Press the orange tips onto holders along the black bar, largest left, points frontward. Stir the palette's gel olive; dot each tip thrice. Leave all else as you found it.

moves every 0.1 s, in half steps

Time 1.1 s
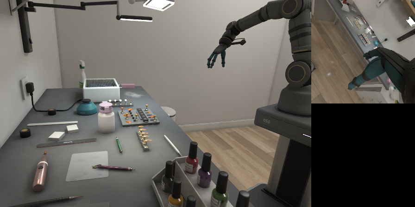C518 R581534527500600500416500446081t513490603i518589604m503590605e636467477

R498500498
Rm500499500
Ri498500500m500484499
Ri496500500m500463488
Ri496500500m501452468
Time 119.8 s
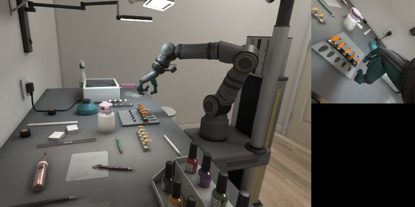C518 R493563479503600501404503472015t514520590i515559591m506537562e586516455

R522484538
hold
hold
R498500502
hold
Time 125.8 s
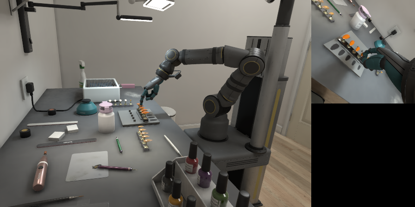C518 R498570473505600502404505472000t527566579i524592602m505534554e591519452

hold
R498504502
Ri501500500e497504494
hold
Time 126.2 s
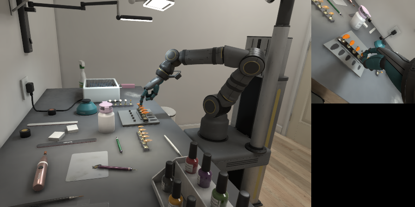C518 R498570474505600501404505472000t527566579i524592602m505534554e591519452

hold
hold
hold
Ri500500501e508488523
Re518478547
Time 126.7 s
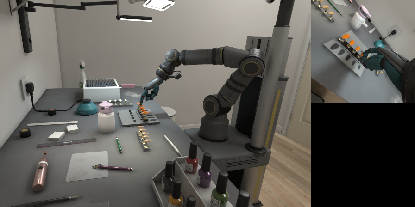C518 R498570474505600501404505472000t527566579i525593602m505534554e591520452

Re522472566
Re522474570
Ri499498500e518478571
R498502500e516482569
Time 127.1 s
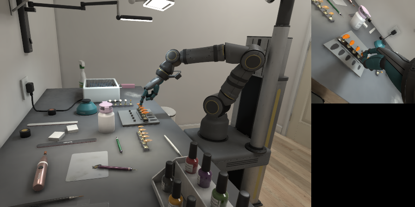C518 R498570474505600501404505472000t527566579i524593602m505534554e595515463

Re512484567
R498500500i500499500e509488555
R498496500e505492536
R500492498
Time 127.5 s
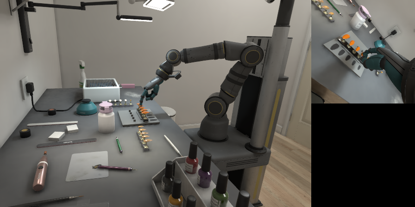C518 R498570473505600501404505472000t527566579i524593602m505534554e597513472

R501488492i500499501
R504488482
R507490469
R507496465e514506503
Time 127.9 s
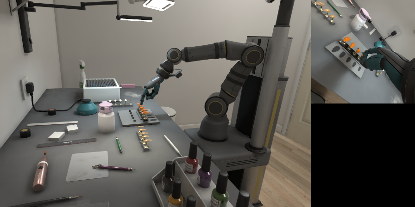C518 R498568471505600502404506472000t527566579i524592602m505534554e598514472

R505500471e511504509
R502506482i500500499e507500513
R501508492
R500510498
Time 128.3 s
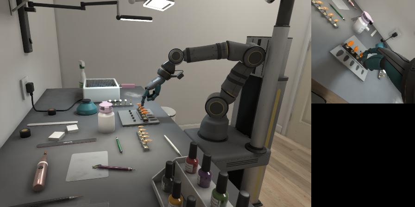C518 R499568467505600502404505472000t527566579i524591602m505534554e599514474

R500510500i500501500
R498508500
R498506500
hold
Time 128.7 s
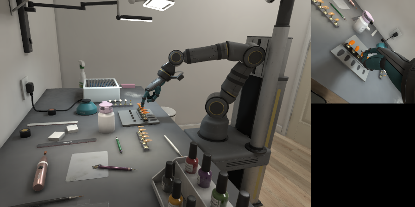C518 R499570467505600501404505472000t527566579i524592602m505534554e599514474

hold
R498500500
R500494500
R501490494
R503488486
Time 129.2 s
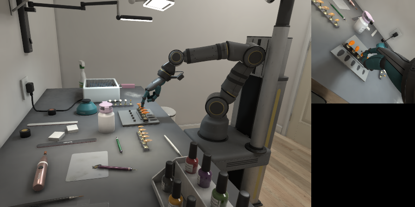C518 R500569467505600501404505472000t527566579i524592602m505534554e599514474

R505488471
R507492463e511502509
R507498465e509502511
R506504473
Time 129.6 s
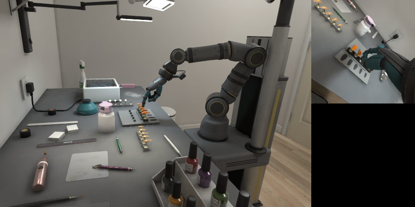C518 R501568463505600502404506472000t527566579i524592602m505534554e601515475

R503508486
R499510494
R498508500
R498508500
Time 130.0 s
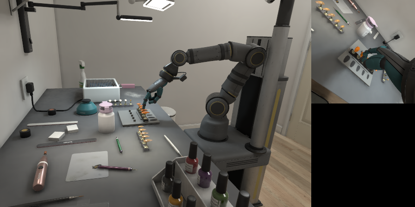C518 R501569460505600502404506472000t527566579i524592602m505534554e601515475

hold
R498506500
hold
hold
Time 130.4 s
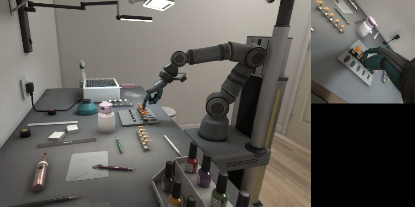C518 R501570460505600501404505472000t527566579i524593602m505534554e601515475

hold
R500498502
R500494500
R501490494i501499500
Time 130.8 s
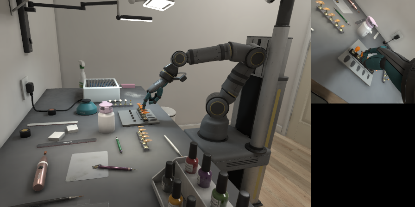C518 R501569460505600501404505472000t527566579i524593602m505534554e601515475

R503488486
R506488473
R507492465
R507498467i499500500
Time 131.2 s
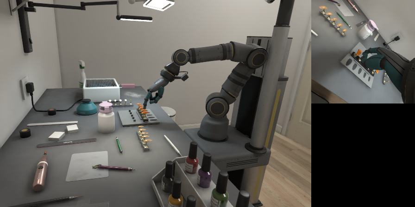C518 R502568457505600502404505472000t527566579i525592602m505534554e602515475

R506504475
R503508488
R499510494
R498510498
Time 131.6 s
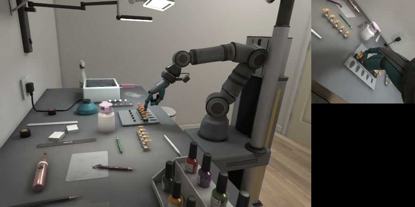C518 R503569453505600502404506472000t527566579i524592602m505534554e602515474

R498508500
hold
R498504502
R498504502
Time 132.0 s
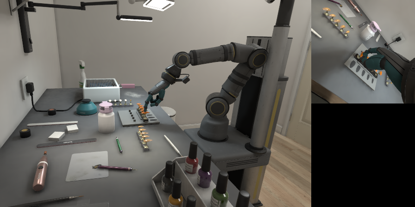C518 R503569453505600501404505472000t527566579i524592602m505534554e602515474

hold
hold
R498500500i500499501
R498494500
R498486500
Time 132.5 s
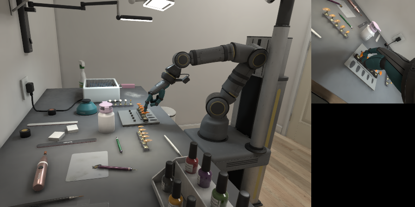C518 R503569453505600501404505472000t527566579i524592602m505534554e602515475

R496478502500498500500
R479472516498482500500
R461470532498460502500
R434468552496436504500i500501499
